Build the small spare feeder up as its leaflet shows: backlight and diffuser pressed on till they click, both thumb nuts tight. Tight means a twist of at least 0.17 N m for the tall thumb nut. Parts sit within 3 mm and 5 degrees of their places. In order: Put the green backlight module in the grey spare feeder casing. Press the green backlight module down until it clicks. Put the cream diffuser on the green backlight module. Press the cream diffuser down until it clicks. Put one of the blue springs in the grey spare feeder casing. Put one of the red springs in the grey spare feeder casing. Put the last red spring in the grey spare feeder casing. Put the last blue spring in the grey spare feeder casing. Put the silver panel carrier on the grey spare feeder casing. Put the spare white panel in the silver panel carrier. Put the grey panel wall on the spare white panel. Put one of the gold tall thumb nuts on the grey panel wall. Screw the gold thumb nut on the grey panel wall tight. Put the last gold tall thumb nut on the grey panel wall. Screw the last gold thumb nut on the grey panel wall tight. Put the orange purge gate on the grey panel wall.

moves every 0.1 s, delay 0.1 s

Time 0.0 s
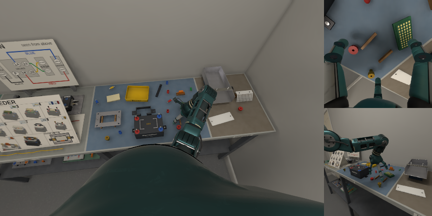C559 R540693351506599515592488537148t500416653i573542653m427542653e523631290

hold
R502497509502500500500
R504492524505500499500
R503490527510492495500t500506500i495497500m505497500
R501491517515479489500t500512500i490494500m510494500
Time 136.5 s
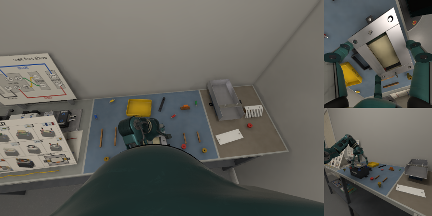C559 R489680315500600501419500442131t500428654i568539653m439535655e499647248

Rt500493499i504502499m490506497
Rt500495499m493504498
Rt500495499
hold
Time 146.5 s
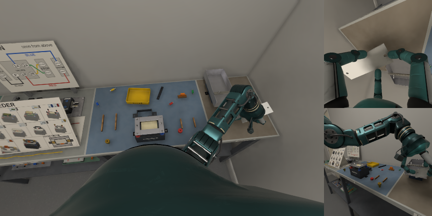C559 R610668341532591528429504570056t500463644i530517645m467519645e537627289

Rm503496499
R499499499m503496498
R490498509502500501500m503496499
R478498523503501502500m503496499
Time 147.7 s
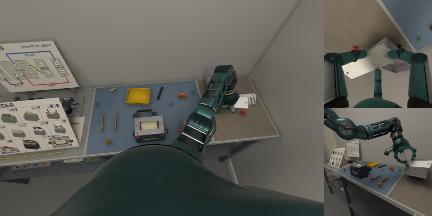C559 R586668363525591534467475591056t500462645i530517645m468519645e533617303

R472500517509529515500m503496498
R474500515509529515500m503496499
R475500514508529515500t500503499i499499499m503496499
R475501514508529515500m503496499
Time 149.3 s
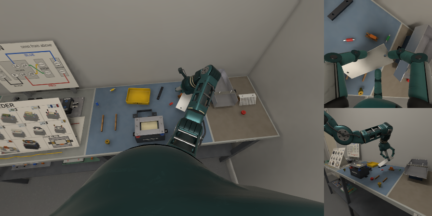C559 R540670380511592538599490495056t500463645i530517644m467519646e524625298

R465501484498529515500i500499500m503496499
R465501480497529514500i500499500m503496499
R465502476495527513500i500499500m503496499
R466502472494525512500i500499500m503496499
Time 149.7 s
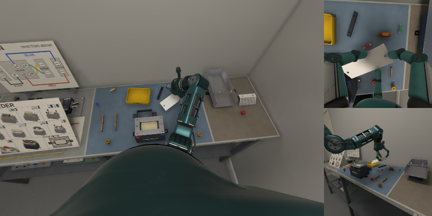C559 R526670374507594532589509455056t500463645i530517644m467519646e516635288

R468501469493522509500i500499500m503496499
R470502466492518507500i500499500m503496499
R472501464491514505500i500499500m503496498
R474501463491511504500i500499500m503496498
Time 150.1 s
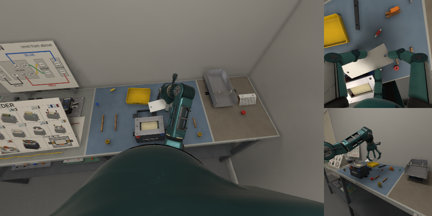C559 R512671361502598522568514428056t500463645i530517644m467519646e508641277

R477501462491508503500i500499500m503496498
R479502460490505502500i500499500m503496499
R481501459490503501500i500499500m503496499
R482501460491501500500i500499500m503496499
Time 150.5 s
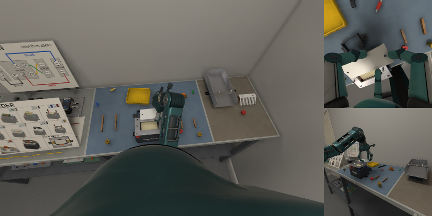C559 R502671345500600509558507419056t500463645i530517644m467519645e504645267

R488501472493499500500i500499500m504496499
Ri500499500m504496499
Ri500499500m504496499
R500500501i500499500m503496499
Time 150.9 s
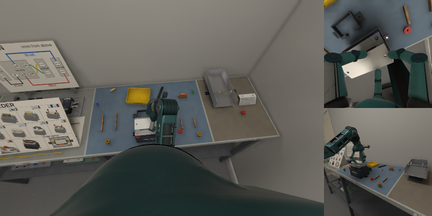C559 R497672333500600500558500419056t500463645i530517644m467519646e502646262

Ri500499500m503496499
R500503500500499501500i500499500m504496498
R499506499500497501500i500499500m504496498
R499508499i500499500m504496498
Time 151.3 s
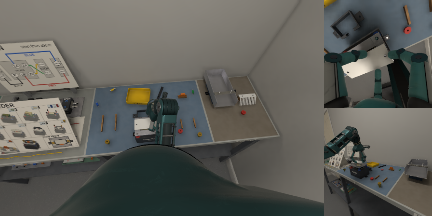C559 R497672333499600499558500419056t500463645i530517644m467519646e502646261

R500507500i500499500m503496499
R501506500t500503499i498499500m504496499
R500506500m504496499
R500504500m504496499
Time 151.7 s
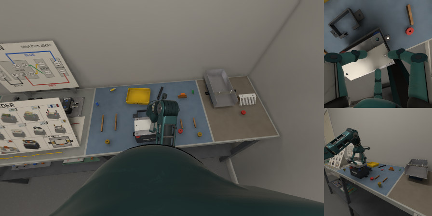C559 R497675333499600499560500420056t500463645i529517644m467519646e502646260

Rm504496498
R500500500m504496498
Rm504496498
Rm504496499
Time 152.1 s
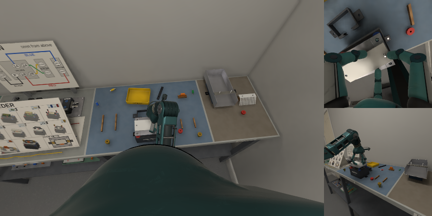C559 R497676333499600499560500420055t500463645i528516644m468519645e502646260

R500493500m503496499
R500484500m503496499
R500485500m504496499
R500493500m504496499
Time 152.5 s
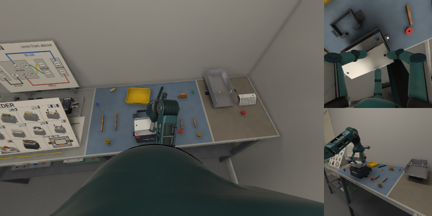C559 R497672333499600500560500420055t500463645i528516644m467519646e502646261

Rm504496499
Rm503496498
Rm503496498
R500501500499501500500m503496498
R500503501499502500500m503496499
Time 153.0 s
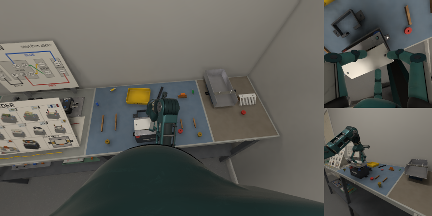C559 R497672333499600499560500420055t500463645i528516644m467519646e502646262

R500505501m503496499
R500506500m503496499
R500506500m504496499
R500506500m504496499
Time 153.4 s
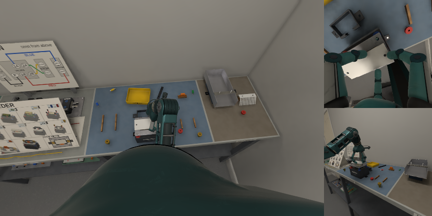C559 R497674333499600499559499419055t500463645i528516644m467519646e502646261

R500504500m503496499
Rm503496498
Rm503496498
R500500500m503496498
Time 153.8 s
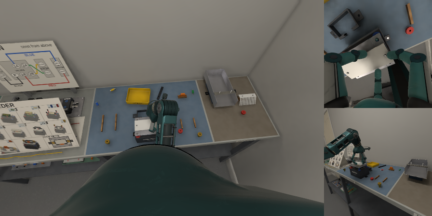C559 R497675333499600499559499419055t500463645i528516644m467519646e502646261

Rm503496499
R500503500m503496499
R500506500m503496499
R500506500t500501500m501498500
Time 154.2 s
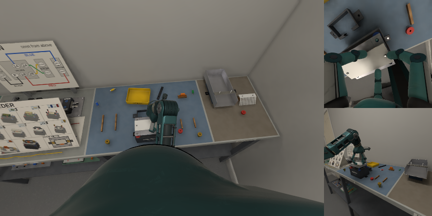C559 R497676333499600499559500419055t500463645i528516644m467519645e502646261

Rt500500501m500500501
Rt500499502i501501502m499501502
Rt500495505i505503506m496503505
Rt500491507i510506508m492505506
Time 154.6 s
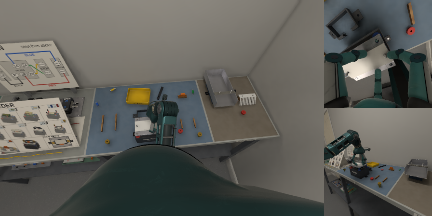C559 R497677334499600499559500419057t500462647i529517645m466519647e502646260

Ri509505506
Rt500496502i506504503
Rt500496501
Rt500497500i502501500
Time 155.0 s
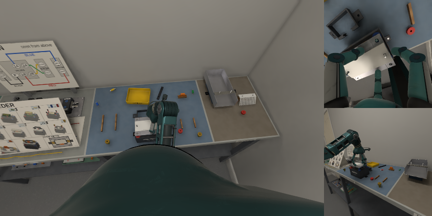C559 R497677334499600499559500419076t500454653i540523653m459524652e502646260

hold
Rt500498500
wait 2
R500485500
R504472500500502500500t500496500i503502500m497502500
R524476503503510500500t500492500i508504500m492504500
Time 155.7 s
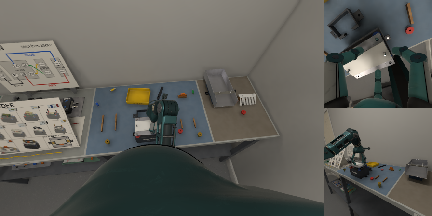C559 R497673333499600499559500419078t500451652i541523653m459524652e502646261

R547490504506518500500
R560497502508522499500
R562498498508523498500
R561499494508523498500
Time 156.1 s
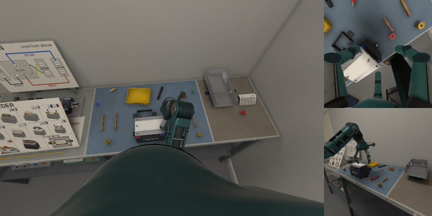C559 R516669335500600508537507407094t500444652i548528653m452528652e505646260

R560499491508522497500
R559499486507522497500
R558498483506522497500
R557498478505522497500
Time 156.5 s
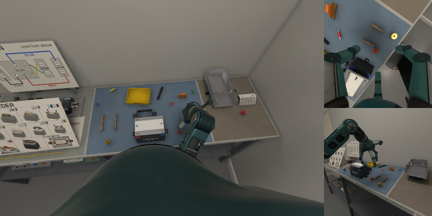C559 R541668330506598517506517402095t500444652i548528653m452528652e507647255

R556499475504522497500
R554499471503522497500
R551499468503521497500
R549499465502521497500
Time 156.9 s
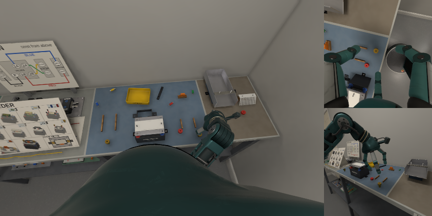C559 R564667320515597520476523405095t500444652i548528653m452528652e508647253

R547499462502521497500
R545498459501521498500
R542498455501521499500
R540498453500521499500
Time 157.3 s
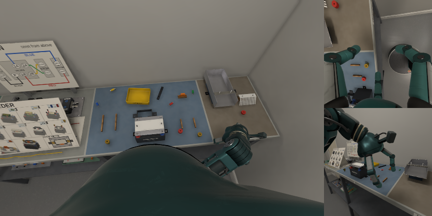C559 R583667303522596517450526417095t500444652i548528653m452528652e510647251

R535499455500519500500
R521499471500512500500
R508499489
R500500499499501499500
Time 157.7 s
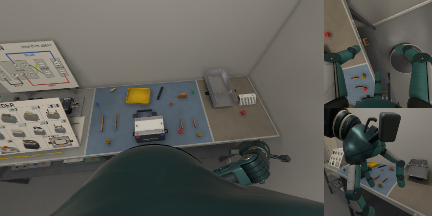C559 R595666288525596513434527430095t500444652i548528653m452528652e513646250

R499500501
hold
hold
hold
hold
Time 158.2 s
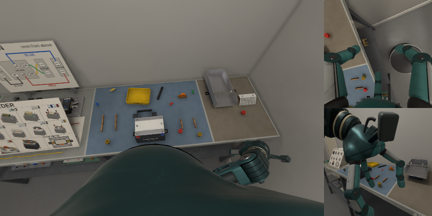C559 R595666288526596512433527430095t500444652i548528653m452528652e513646250

R500500501
hold
hold
hold
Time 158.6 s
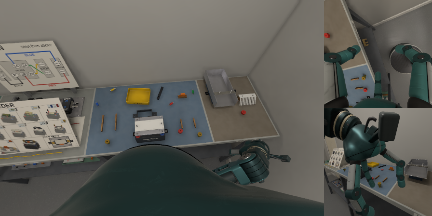C559 R595666288526596512433527430095t500444652i548528653m452528652e513646250

hold
B500500505
B500500515
B500500528
B500500539
R499500501 B500500549
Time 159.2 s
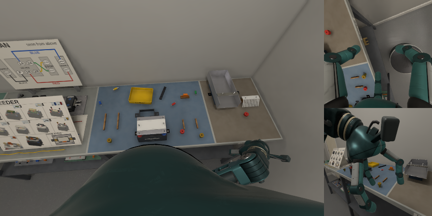C559 R595666288526596512433527430095t500444652i548528653m452528652e513646250

B500500558
B500500565
B500500572
B500500577
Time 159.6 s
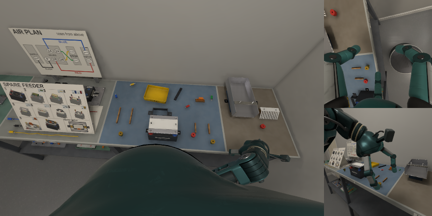C559 R595666288526596512433527430095t500444652i548528653m452528652e513646250

R500499501500499500500 B500500581
B500500583
B500500584
B500500582
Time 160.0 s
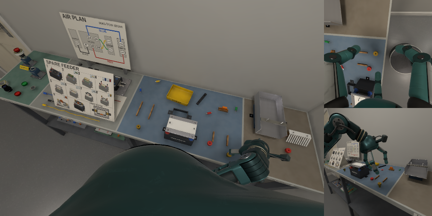C559 R595666289526596512434527430095t500444652i548528653m452528652e513646250

B500500579
B500500575
B500500568
B500500560
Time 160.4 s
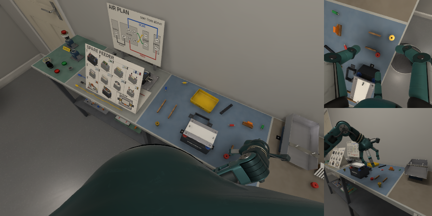C559 R595666289526596512434527430095t500444652i548528653m452528652e513646250

B500500552
R500500499 B500500543
B500500532
B500500521
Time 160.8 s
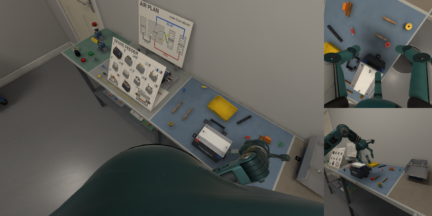C559 R595666289526596512434527430095t500444652i548528653m452528652e513646250

R501500499500501500500
B507500502
B520500499
B536500499
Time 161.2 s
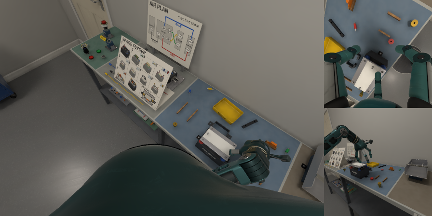C559 R595666289526596512433527430095t500444652i548528653m452528652e513646251

B548500499
B557500499
B561500499
B560500499
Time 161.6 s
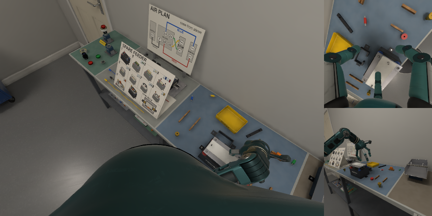C559 R595666288526596512433527430095t500444652i548528653m452528652e513646250

B554500499
B544500499
B530500499
B514500500
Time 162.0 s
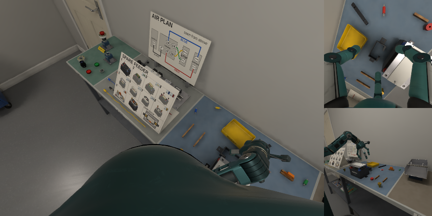C559 R595666288526596511433526430095t500444652i548528653m452528652e513646249

hold
hold
hold
hold
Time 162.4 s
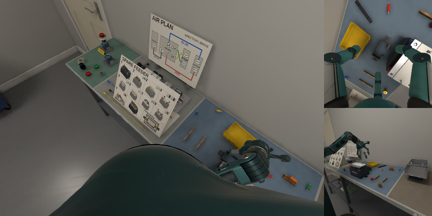C559 R595666288526596512433527430095t500444652i548528653m452528652e513646250

hold
R492517510498498503500
R486532514496496508500
R489541511492497516500
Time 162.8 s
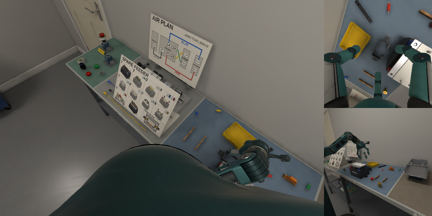C559 R594668289525596511434525429095t500444652i548528653m452528652e513646249

R498537505490499521500
R502523502492500516500
hold
hold
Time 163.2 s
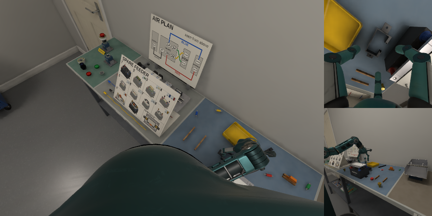C559 R591683292501600500433501426095t500444652i548528653m452528652e520645254

R498499499500500500500
hold
R500502499
R502511499
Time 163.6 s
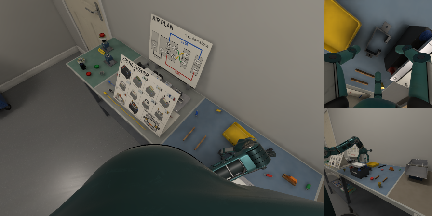C559 R591683292500600499433500426095t500444652i548528653m452528652e521644255

R502520497
R501525495501501500500
R500525495
R501524496
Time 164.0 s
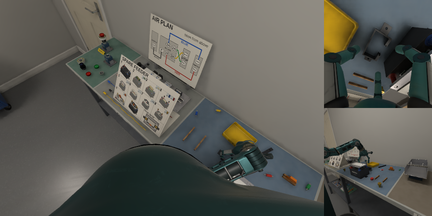C559 R591690291500600500432500426095t500444652i548528653m452528652e519645253

R501524497
R501524499
R500521500
R500513501
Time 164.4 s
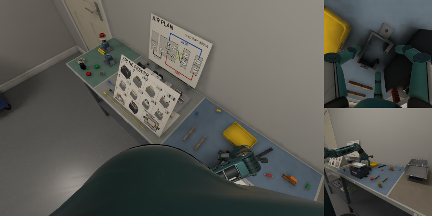C559 R592700290500600500432500427095t500444652i548528653m452528652e518645253

hold
R500500500
Rt500503500i498499500m502499500
Rt500508500i493496500m507496500
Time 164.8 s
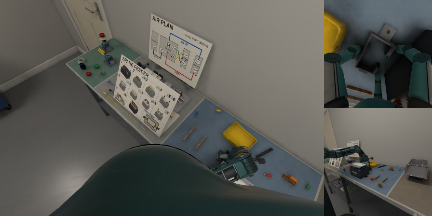C559 R592703290500600500432500427095t500444652i548528653m452528652e518645253

Rt500512499i490494499m510494499
Rt500501500i499499500m501499500
Rt500504500i495497500m505497500
Rt500507499i492495499m508495499
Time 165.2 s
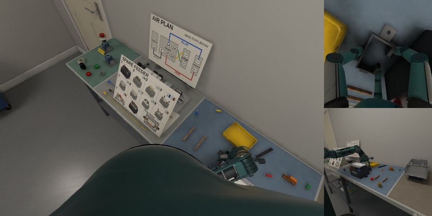C559 R592703290500600500432500427081t500451652i542524652m458525652e518645252

R500499500i491495499m509495499
R500493500t500509499i492495499m508495499
R501485501t500510499m506497499
R500474501t500509499m504497500
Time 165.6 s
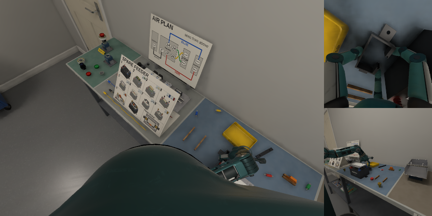C559 R592701290500600500432500427074t500452652i539522652m463522652e518645252

R500465501
R500460500
R500462500i494495499m504497499
R500475500i494495499m504497499
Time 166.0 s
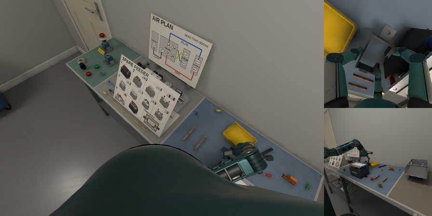C559 R592687290500600500432501427074t500452652i539522652m463522652e519645253

Ri495495499m504496499
Ri495494499m503496499
Ri495494499m503496499
R500497499i495494499m503496499
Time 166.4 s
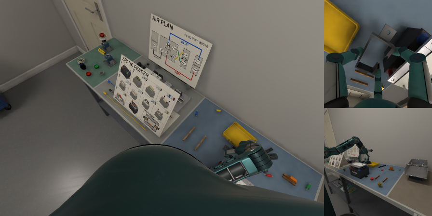C559 R592683290500600500432500427074t500452652i539522652m463522652e521644254

R498481494502500497500i495493499m503496499
R495464488504500492500i495493499m503496499
R487462476506500486500i495493499m503496499
R481470465506500483500i496493499m503496500
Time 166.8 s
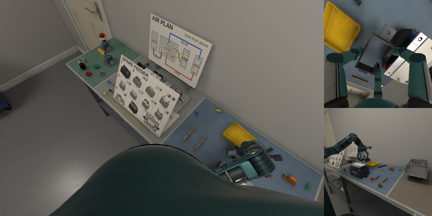C559 R590673287508600504432508427074t500452652i539522652m463522652e519645252

R475483457502500490500i496493499m502496500
R473495456497500500500i496493499m502496500
R476505462493500513500i496493499m502495499
R481510470492500521500i496493499m502495499
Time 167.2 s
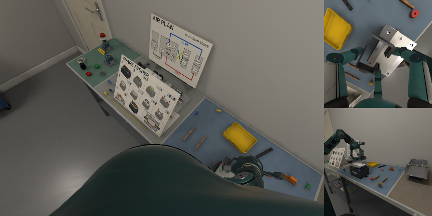C559 R581667271517598506434516427074t500452652i539522652m462522652e504647246

R490508483495500517500i496493499m502495499
Ri496493499m502495499
R499501499499500502500i496493499m502495500
Ri496493499m501495500
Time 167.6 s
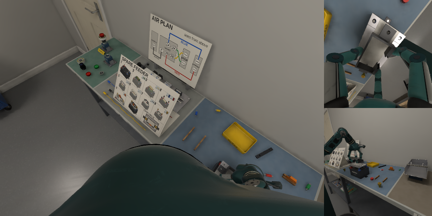C559 R576670264499600500432499426074t500452652i539522652m463522652e508647246

Ri496493499m501495500
R500502498i496493499m502495499
R501505496i496493499m501495499
R500506496500499500500i496493499m501495499
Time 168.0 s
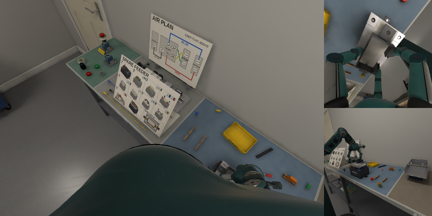C559 R576670263499600500432499426074t500452652i539522652m462522652e509647246

R499506498i496493499m501494499
R499506500i496493499m501494500
R500506500i496493499m501494500
R500505500i496493499m501494500
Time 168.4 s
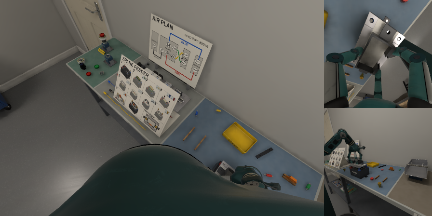C559 R576672263499600500433499426074t500452652i539522652m462522652e508647246

Ri496493499m501494500
Ri496493499m501494500
Ri496493499m501494499
R499502501i496493499m501494499
R500495501i496493499m501494499
